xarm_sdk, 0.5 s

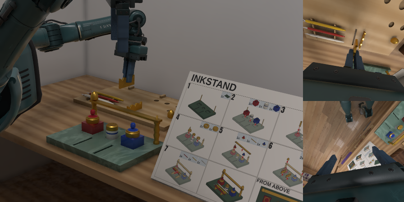R 332 -117 401, 0 0 -100, 0 100 0, 110. L 440 546 126, -13 -11 -99, 65 -76 -1, 6. Base. Camera 213 -1132 613, 17 93 -32, 98 -17 3
right.set_servo_cartesian([332.3, -117.2, 401.2, -180.0, -0.1, -180.0])
right.set_gripper_position(850)
left.set_servo_cartesian([440.1, 546.1, 126.4, -179.7, 9.7, 40.7])
left.set_gripper_position(43)
base.move(0.0, 0.0, 0.0)

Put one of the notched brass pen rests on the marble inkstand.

right.set_servo_cartesian([332.1, -117.3, 401.2, -180.0, 0.0, -180.0])
left.set_servo_cartesian([380.2, 441.9, 159.9, -179.6, 10.0, 40.6])
left.set_gripper_position(0)
